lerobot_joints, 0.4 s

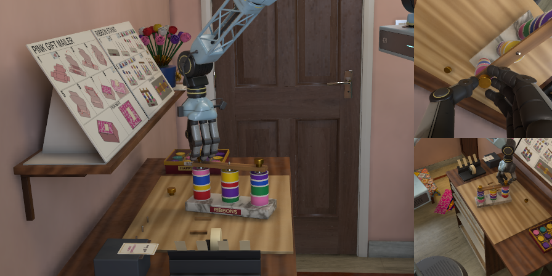R joints -32 75 -50 93 -107 -51 17, 765 -19 192, 0 0 -100, -40 92 0, 24, tips 0 -21 175, 30 16 177, 0 26 179, -30 16 177. Torso joints 860. Camera 799 1703 680, -3 -97 -25, -100 5 -4
{"j1.pos": -31.8, "j2.pos": 75.3, "j3.pos": -50.1, "j4.pos": 92.5, "j5.pos": -106.6, "j6.pos": -50.8, "j7.pos": 16.8, "grip.pos": 16, "thumb_x.pos": 0.0, "thumb_y.pos": -21.3, "thumb_z.pos": 175.2, "index_x.pos": 30.3, "index_y.pos": 16.4, "index_z.pos": 176.8, "middle_x.pos": 0.0, "middle_y.pos": 26.0, "middle_z.pos": 178.9, "ring_x.pos": -30.3, "ring_y.pos": 16.4, "ring_z.pos": 176.8, "t1.pos": 860.0}

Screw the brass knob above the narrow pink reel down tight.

{"j1.pos": -33.8, "j2.pos": 77.5, "j3.pos": -53.4, "j4.pos": 92.9, "j5.pos": -103.2, "j6.pos": -53.5, "j7.pos": 55.7, "grip.pos": 6, "thumb_x.pos": 0.0, "thumb_y.pos": -17.4, "thumb_z.pos": 174.2, "index_x.pos": 30.3, "index_y.pos": 16.5, "index_z.pos": 176.9, "middle_x.pos": 0.0, "middle_y.pos": 17.1, "middle_z.pos": 176.9, "ring_x.pos": -30.3, "ring_y.pos": 17.4, "ring_z.pos": 176.8, "t1.pos": 859.9}
